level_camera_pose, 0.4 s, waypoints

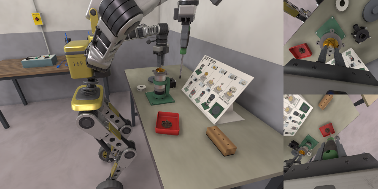R 156 116 590, 0 100 0, -34 -1 -94, 32. L 114 316 947, 0 100 0, 64 0 77, 23. Base. Camera 565, -1 49 87, 100 2 0
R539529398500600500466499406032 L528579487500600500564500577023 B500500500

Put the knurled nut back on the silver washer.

R539529398500600500466499406023 L528579487500600500566500575034
